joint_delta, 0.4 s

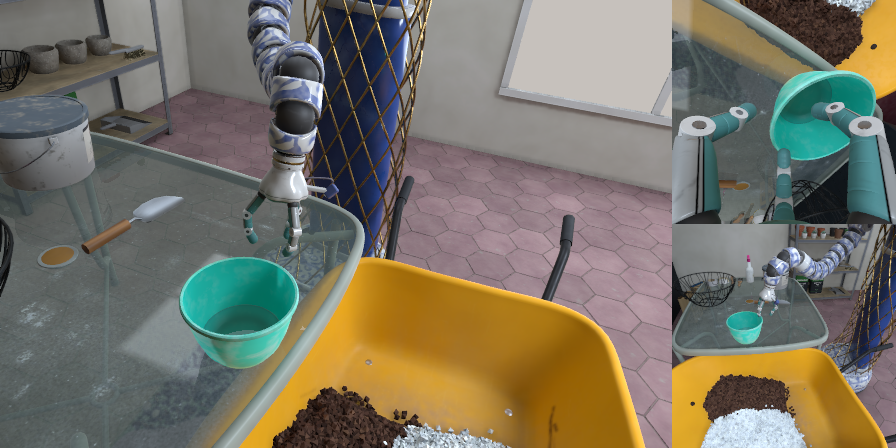R joints -31 21 -9 16 -19 -38 33, 761 322 916, 24 2 -97, 97 8 24, 71, tips 0 -44 147, 38 22 147, -38 22 147. Torso joints 552. Camera 1351 781 1474, -72 -40 -57, -53 85 7

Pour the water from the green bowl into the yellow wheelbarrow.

R497500502501502499499501t500500500i500501499m500501499 T490
